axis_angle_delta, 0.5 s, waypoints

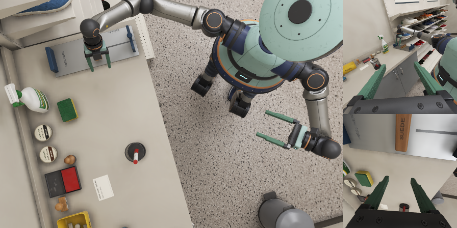R 428 -565 106, 34 14 -93, -68 72 -14, 62. L 337 115 277, 9 -96 -25, -99 -5 -15, 80. Camera 560 -160 1289, -9 -3 -100, -49 87 1

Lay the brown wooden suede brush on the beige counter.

right position: -6.9 -8.7 -3.9; rotation: -0.81 0.56 0.15 7.2
